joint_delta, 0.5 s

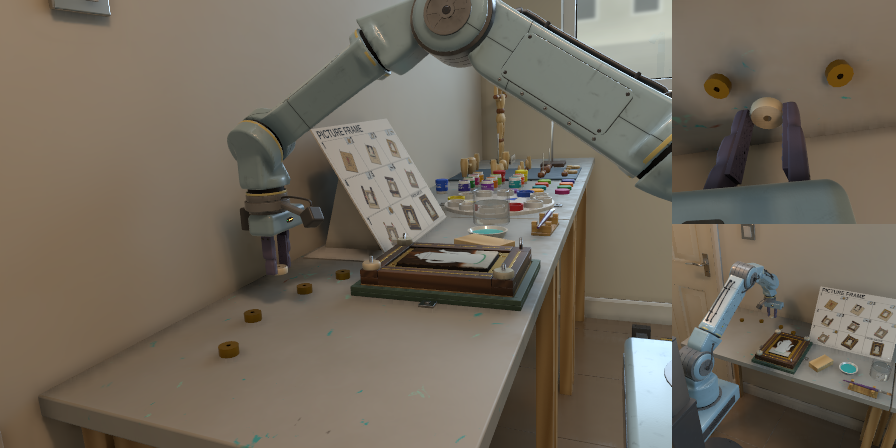R joints 9 47 12 75 -29 69 -13, 677 -23 68, 0 0 -100, 1 100 0, 28. Torso joints 397. Base. Camera 203 691 304, 44 -87 -20, -90 -43 -7

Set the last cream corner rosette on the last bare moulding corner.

R609383522691525417464472 B500500500
